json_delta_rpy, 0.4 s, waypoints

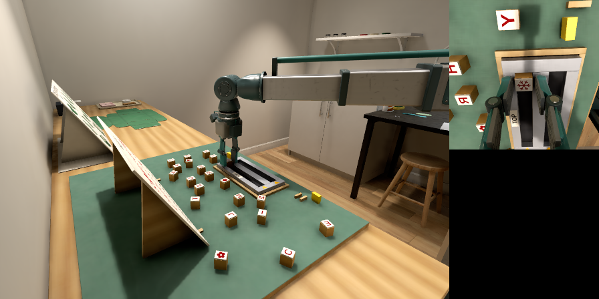R 506 -619 49, 0 0 -100, -100 0 0, 29. Base. Camera 899 -44 370, -51 -77 -38, -83 55 -1

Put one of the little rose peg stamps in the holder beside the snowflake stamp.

{"arm": {"position": {"x": 0.2, "y": -0.2, "z": 10.4}, "grip": 0.33}, "base": {"forward": 0.0, "left": -0.2, "turn_left": 0.0}}
